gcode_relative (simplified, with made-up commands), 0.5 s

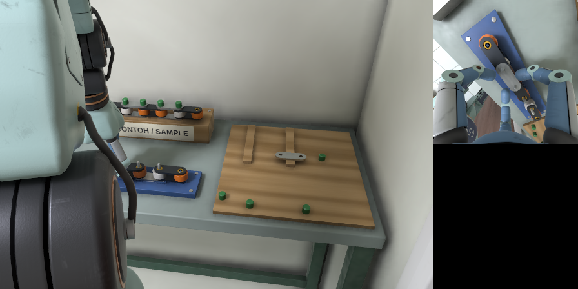R 356 151 890, 8 6 -100, 48 -88 -1, 37, tips 0 -27 132, 23 13 133, -23 13 132. Base. Camera -169 -153 1326, 81 13 -57, 15 -99 -1

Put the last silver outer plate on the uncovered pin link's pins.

G91 G1 X14.4 Y-50.5 Z31.3 A-0.3 B0.6 C0.0 S40.4
M100 (thumb) 0.0 -1.6 0.0
M100 (index) 1.3 0.9 -0.2
M100 (middle) -1.4 0.9 0.0
